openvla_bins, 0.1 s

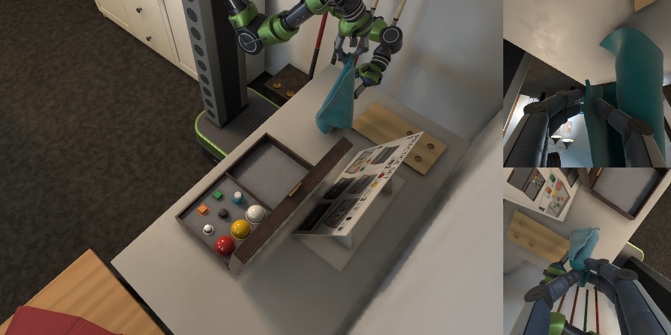R 286 -332 1052, 3 50 86, -99 -9 8, 0, tips 0 -12 144, 12 4 147, -12 3 147. L 325 -275 1274, -74 45 51, 17 85 -50, 16, tips 0 17 145, 12 -16 146, -12 -16 146. Base. Camera 1120, -3 -50 -86

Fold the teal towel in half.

128 128 128 128 128 128 0 128 128 128 128 128 128 128 128 128 128 128 128 128 128 128 16 128 128 128 128 129 128 128 128 128 128 128 128
